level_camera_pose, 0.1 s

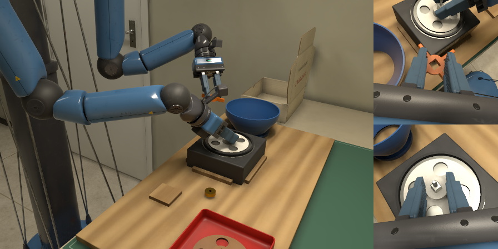R 129 453 824, 67 65 37, 48 0 -88, 32. L 93 391 979, 17 67 -72, -97 0 -23, 29. Base. Camera 557, 1 46 89, 100 -2 0
R532613456567565537548500412032 L523598495517567428403500477029 B500500500

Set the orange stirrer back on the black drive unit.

R532613456567565537548500413050 L523598495517567428403500477000
